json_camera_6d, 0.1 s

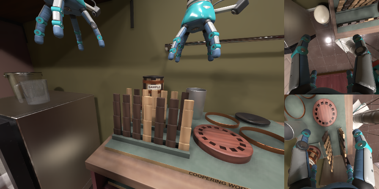R 152 -114 291, 0 97 25, -96 7 -27, 126, tips 0 -73 123, 72 0 123, 0 72 123, -72 0 123. L -188 -144 261, 0 97 25, 96 -7 27, 126, tips 0 73 123, 73 0 123, 0 -73 123, -73 0 123. Base. Head -16 15. Camera 273, 0 -97 -25
{"right": {"position": [0.152, -0.114, 0.291], "rotation": [0.277, 0.242, -0.930, -0.961, 0.070, -0.268], "gripper": 0.126, "thumb": [0.000, -0.073, 0.123], "index": [0.072, 0.000, 0.123], "middle": [0.000, 0.072, 0.123], "ring": [-0.072, 0.000, 0.123]}, "left": {"position": [-0.188, -0.144, 0.261], "rotation": [-0.276, -0.243, 0.930, 0.961, -0.071, 0.267], "gripper": 0.126, "thumb": [0.000, 0.073, 0.123], "index": [0.073, 0.000, 0.123], "middle": [0.000, -0.073, 0.123], "ring": [-0.073, 0.000, 0.123]}, "base": [0.000, 0.000, 0.000], "head": [-0.280, 0.256]}

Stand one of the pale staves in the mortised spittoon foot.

{"right": {"position": [0.154, -0.114, 0.293], "rotation": [0.276, 0.242, -0.930, -0.961, 0.069, -0.268], "gripper": 0.126, "thumb": [0.000, -0.073, 0.123], "index": [0.072, 0.000, 0.123], "middle": [0.000, 0.072, 0.123], "ring": [-0.072, 0.000, 0.123]}, "left": {"position": [-0.187, -0.143, 0.263], "rotation": [-0.276, -0.242, 0.930, 0.961, -0.069, 0.267], "gripper": 0.126, "thumb": [0.000, 0.073, 0.123], "index": [0.073, 0.000, 0.123], "middle": [0.000, -0.073, 0.123], "ring": [-0.073, 0.000, 0.123]}, "base": [0.002, -0.002, 0.032], "head": [-0.280, 0.256]}
